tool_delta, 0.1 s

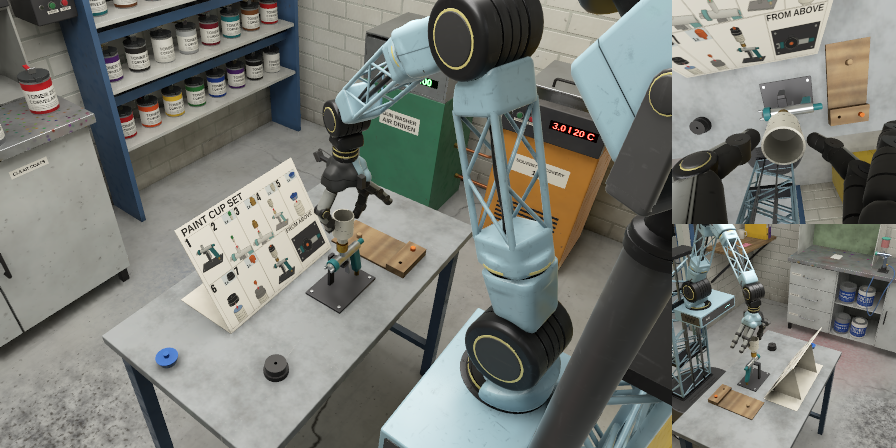R 34 804 1033, 0 100 0, 76 0 65, 62, tips 0 -44 175, 30 124 158, 0 42 178, -30 124 157. Base. Camera 1064, 1 62 78, 100 -2 0

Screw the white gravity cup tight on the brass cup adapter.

R500500500500500458499t500500500i500500500m500500500r500501499 B500500500
